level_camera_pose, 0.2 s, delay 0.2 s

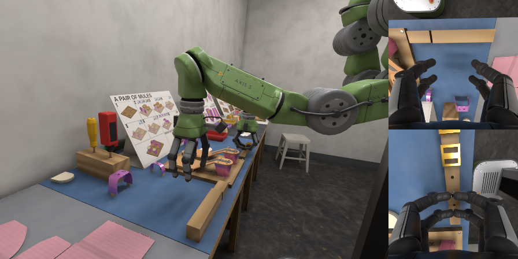R 251 322 873, 0 100 1, 90 0 -45, 3, tips 19 -11 131, 18 8 131, -18 7 130, -18 -7 130. L -3 233 479, 0 100 1, -45 1 -89, 68, tips 19 42 147, 18 -42 147, -18 -42 146, -18 42 147. Base. Camera 347, 1 26 97, 100 -4 0
R563580468500600501590500455003t500500500i500500500m500500500r500500500 L499558370500600501455501411068t500500500i500500500m500500500r500500500 B500500500

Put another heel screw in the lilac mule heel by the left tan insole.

R562574466500600501590500455000t500503499i500495498m500499499r500502499
